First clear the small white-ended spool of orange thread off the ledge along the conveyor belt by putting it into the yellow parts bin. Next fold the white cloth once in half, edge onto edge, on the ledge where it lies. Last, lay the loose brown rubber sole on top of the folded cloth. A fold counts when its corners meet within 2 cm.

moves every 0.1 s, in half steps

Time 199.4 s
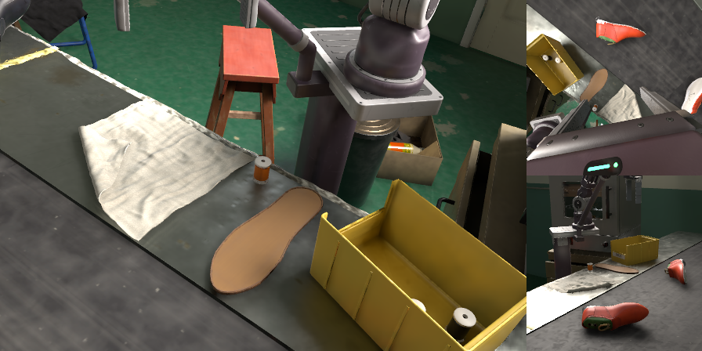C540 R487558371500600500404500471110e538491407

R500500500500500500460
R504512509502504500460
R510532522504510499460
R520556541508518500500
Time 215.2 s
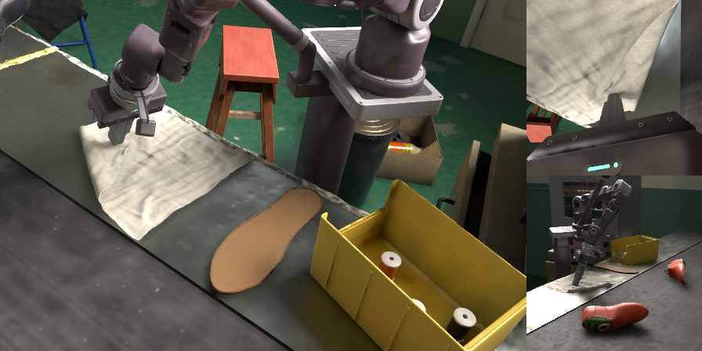C540 R449648441471588537421500438000e498543384

R507506505
R502512502
R500512500
R500510500e502518489
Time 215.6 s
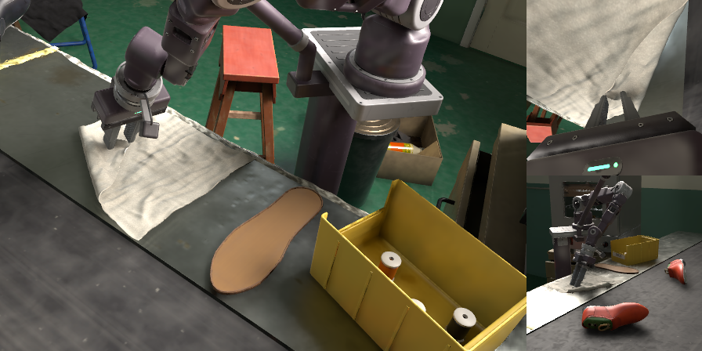C540 R450649442471588537421500438028e498545383

R500506500e504516489
R500504500500500500495e503512493
R498500498e501506496
R497500496500498500490e501504496
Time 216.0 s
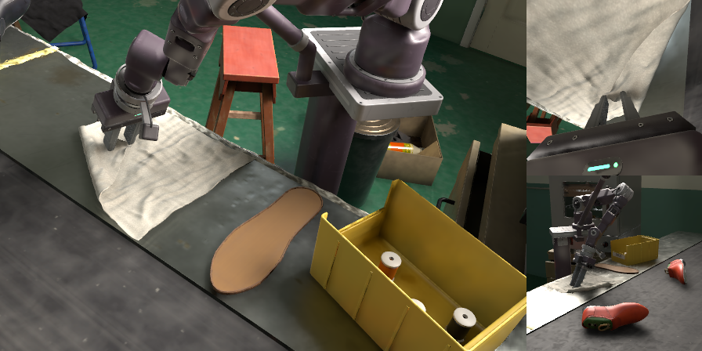C540 R450650442471588537421500438024e499548382

R497500496e501504496
R497502496500500500496e502504498
R495500497e502506498
R495500497500500500496e501506496
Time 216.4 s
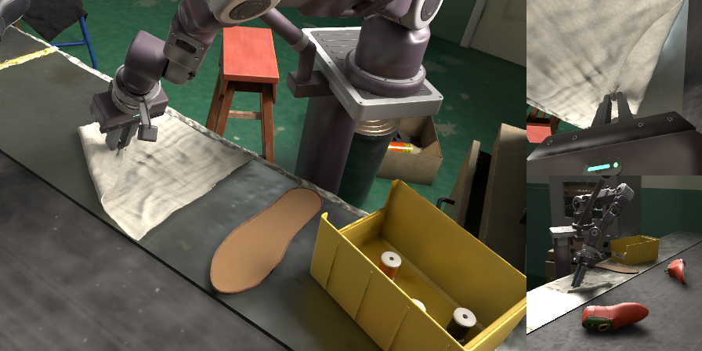C540 R450650441471588537421500438014e499548381

R495500497e501506496
R498502498500500500497e502506498
R496500499e502506498
R495500497498500500495e501506496
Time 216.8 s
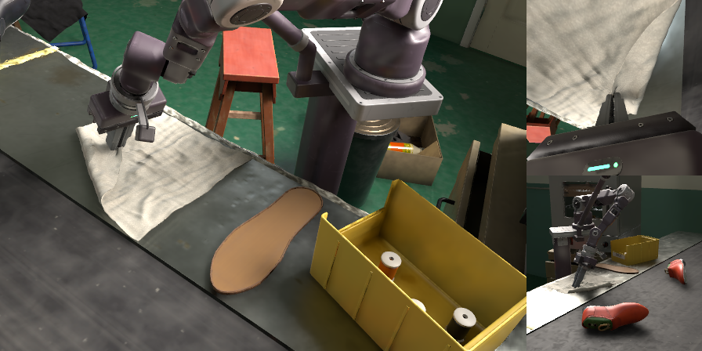C540 R449650441471588537422500438005e499549380

Re501506496
R498502498500500500500
hold
hold
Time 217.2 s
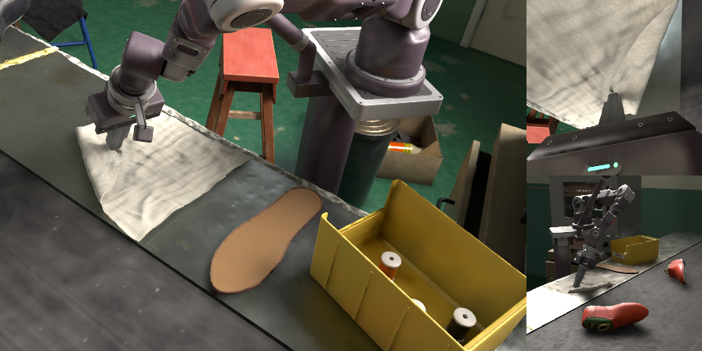C540 R448650440471588537422500438000e499550380

hold
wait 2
R497500496500500500511e503506495
R495500495498500500520
R498502498498500502500
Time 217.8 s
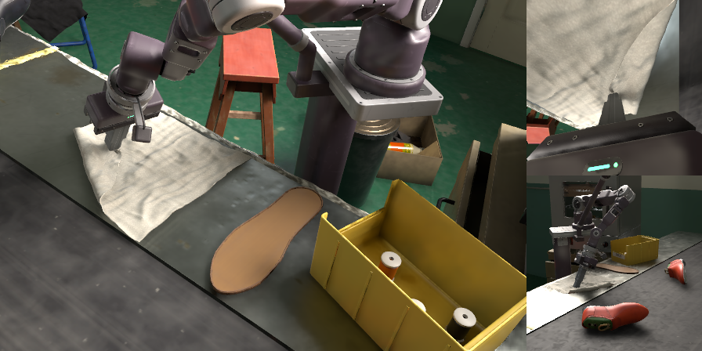C540 R448650440471588536421500438000e500550379

R500500502497500505529
R505500503
R505500505496500503509
R507500505497500505500
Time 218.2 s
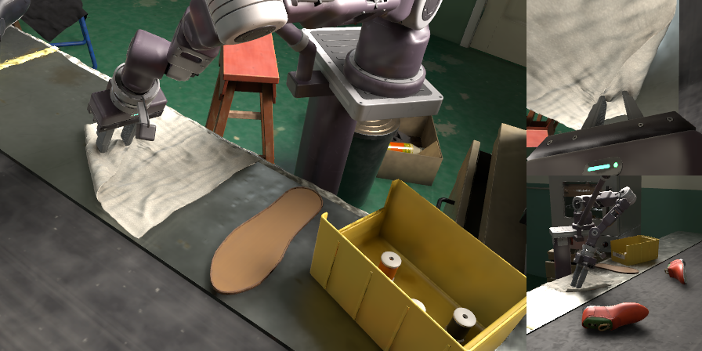C540 R448650440469588535422497438035e501553378

R507500505497500505500
R509500506
R508500509498500502500
R507500507498500502500
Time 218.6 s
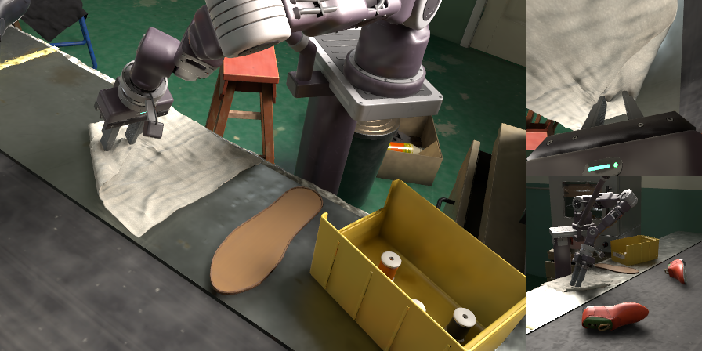C540 R450650442466588533422494438035e502556376

hold
hold
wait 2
R500504500503504495496
R498504500505508493492
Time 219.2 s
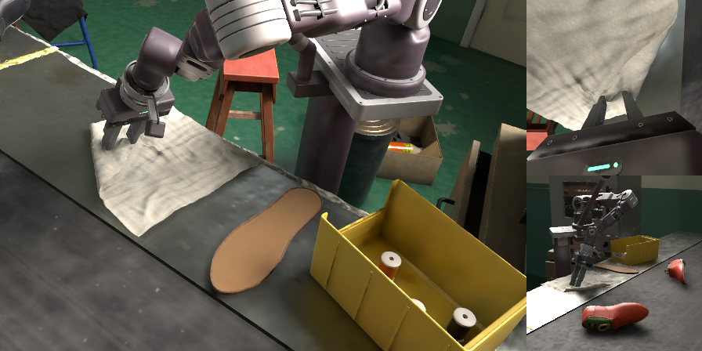C540 R450650442466588533422494438035e502555376

R498504500506510491500e482464526
R496502499506510491490e481464528
R493502497505506493495e483470528
R489502494503502495492e486478523
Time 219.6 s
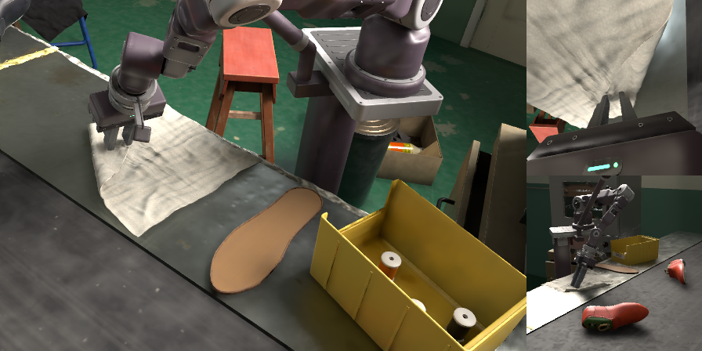C540 R450650442474588539418501443023e499548381

R489502494e487484519
R488502492502500498494e490490514
R488502492e494496509
R486502490500500500496e496500503
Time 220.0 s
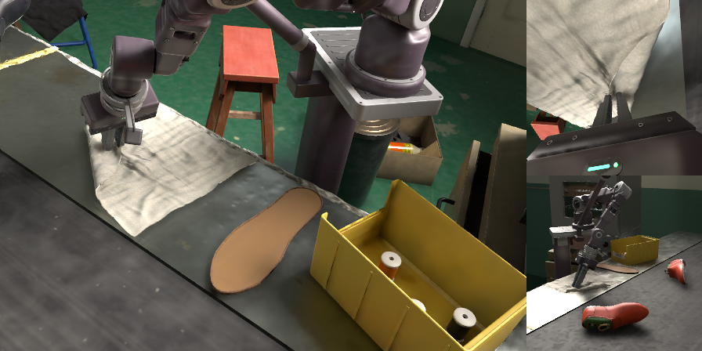C540 R447650441476588541417504444012e497546384

R486502490e498504500
R488502490498500500495e498506498
R488502490e501508496
R488502492e503512493
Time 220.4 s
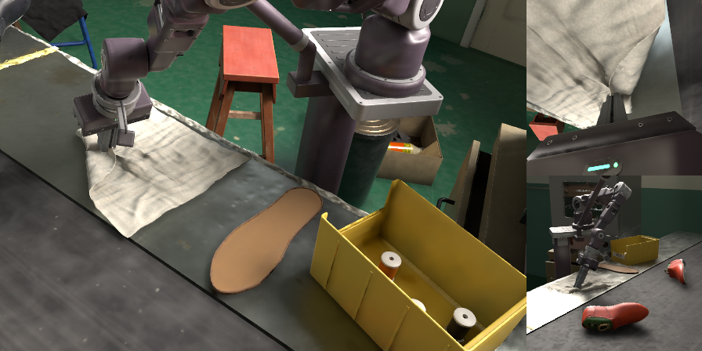C540 R445650439476588541417503444002e497546384

R488502492e504514491
R488500492498500502500e504514489
R493500493
R495502497
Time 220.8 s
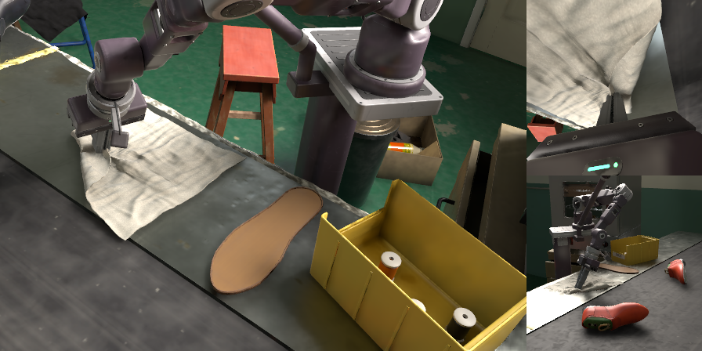C540 R443650438475588540417502444002e497549382

hold
hold
hold
R501490494498502500500e510500488
R504476487498504502500e522500477
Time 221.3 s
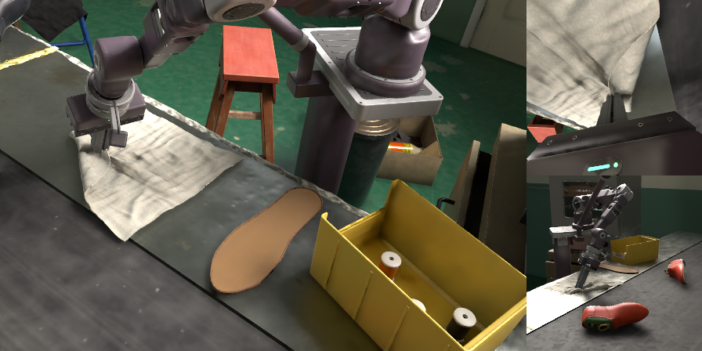C540 R443649437475588540417502445002e498549382

R509464482498510502500e531496470
R514460479498516502500e535498469
R515464481500518500500
R512472488500516500500
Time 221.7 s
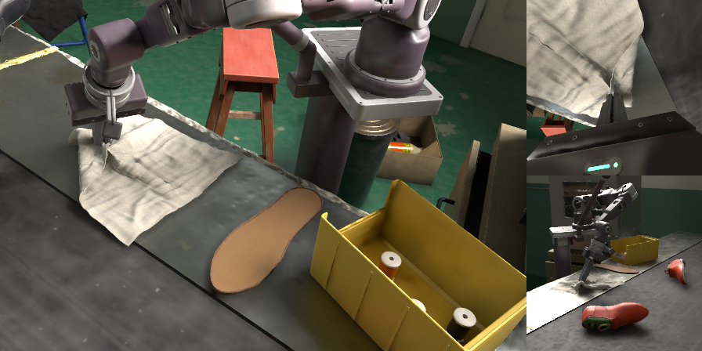C540 R445641433478588541412500453002e504548376

R507484495500510500500
hold
hold
hold
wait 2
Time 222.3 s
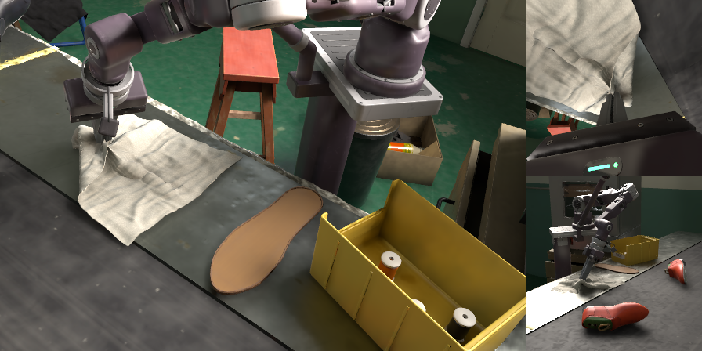C540 R446640432479588542410500456002e506548375

R495512507500492500500
R490522514500486500500e486508511
R488530521500482500500e485524507
R488532523500482500500e488542500
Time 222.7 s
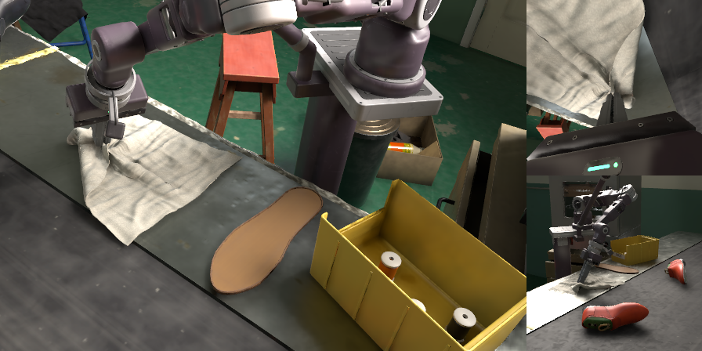C540 R445644435476588540414500449002e503550376

R489532518500486500500e491546498
R494526511500492502517e497542494
R497516507e501526496
Re502512498
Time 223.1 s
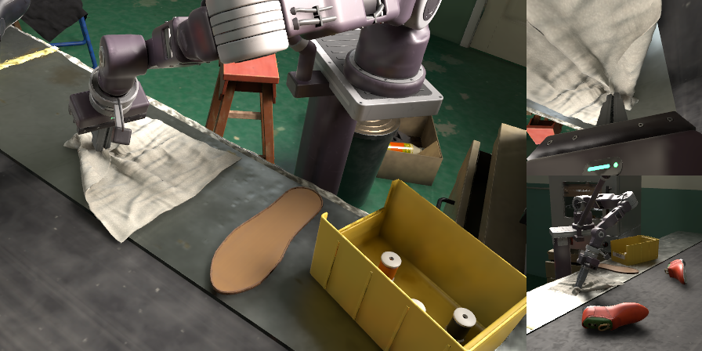C540 R443649438473588539417500444008e502558376

hold
hold
hold
R502500500500500500520
R505500503
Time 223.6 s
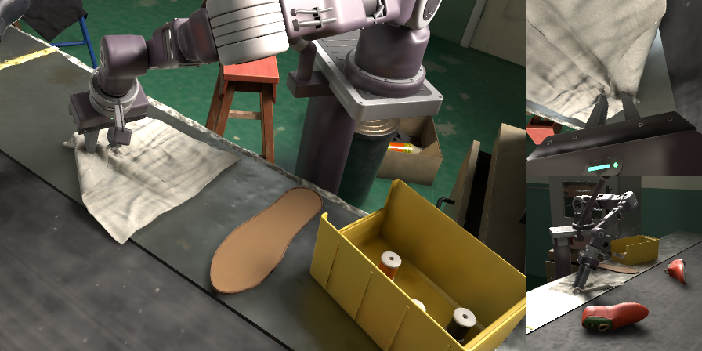C540 R443649438473588539417500443039e502558375

R509500506500500500513
R514500510
R516500511
R514500512
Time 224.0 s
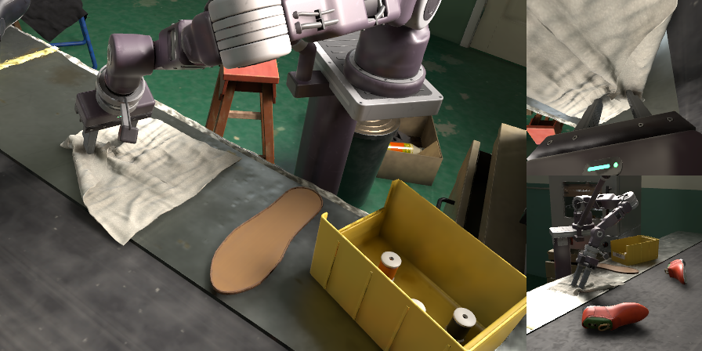C540 R446649439473588538418500443052e503558375

R512500508
R507500505
hold
hold
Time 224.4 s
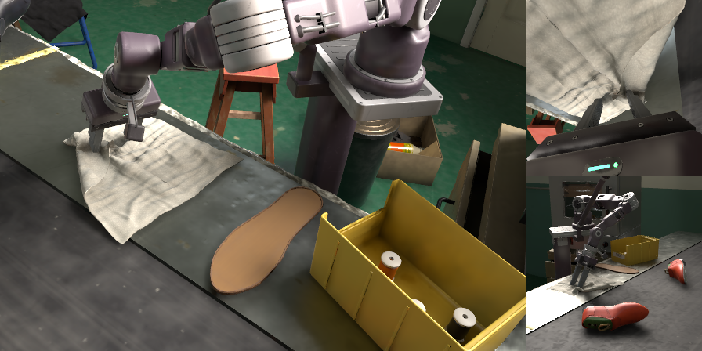C540 R447649440473588539418500443052e503559374

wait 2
R500504500
R500508500500500500504
R500508500
R500504500500500500512
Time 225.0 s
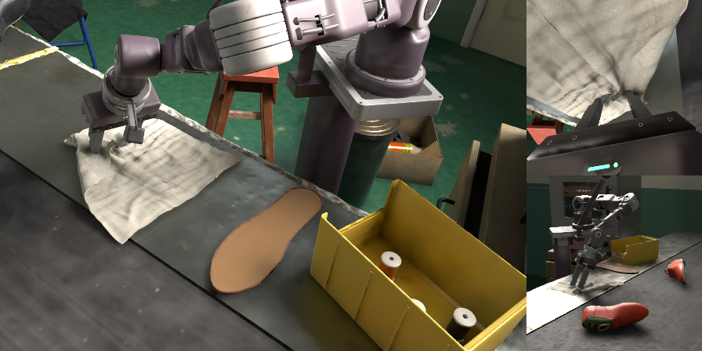C540 R447650440473588539418500443052e503560374

hold
R502502502500500500508
R507502505
R509502506500500498508
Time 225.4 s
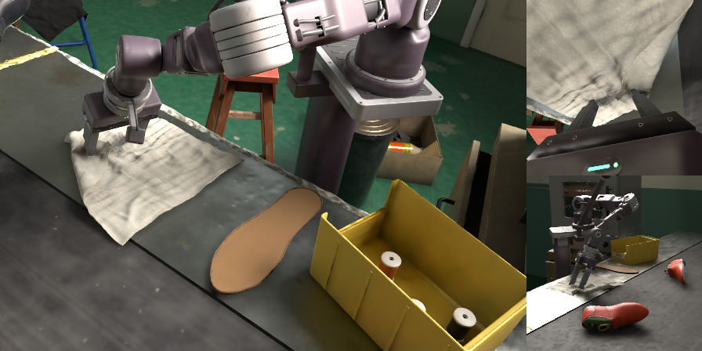C540 R448650441473588539417499444072e504561374

R509502506
R507502507500500500508
R509502506
R509502506
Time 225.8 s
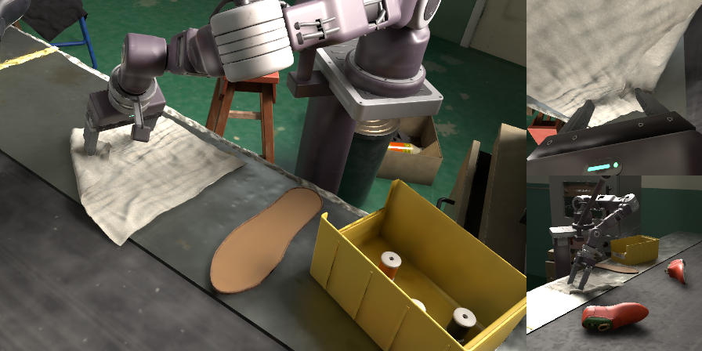C540 R449650442473588538417499444088e504561374

R509502506
R507502505502500498500
R507500503505502493500
R502496502508502488500
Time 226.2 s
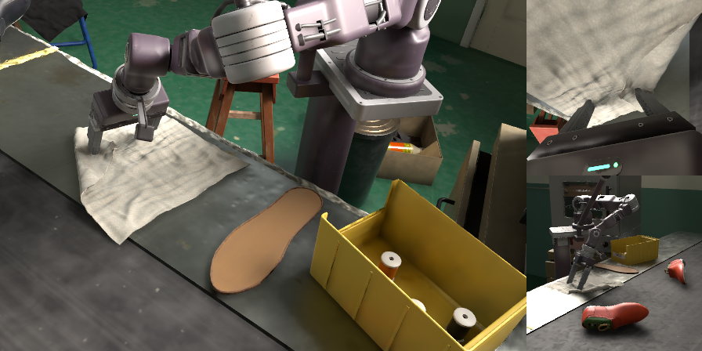C540 R451650443474588539417501444088e504561374

R500496502506500491500
hold
hold
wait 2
R500500498500500500474
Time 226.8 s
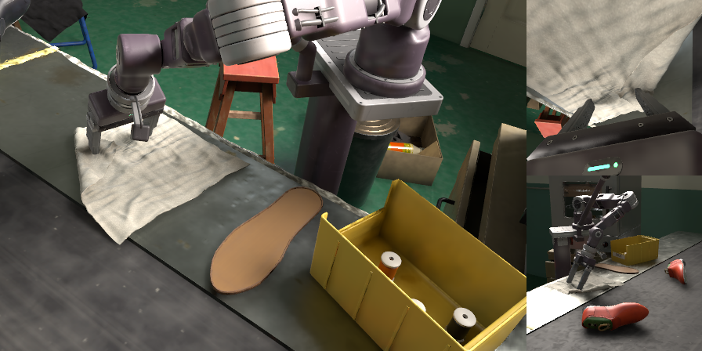C540 R451649443478588542417506444088e503558375

R495500497500500498460
R488502492501500496460e496502503
R481502487503500495460e496508503
R479502486503500495460e498514500
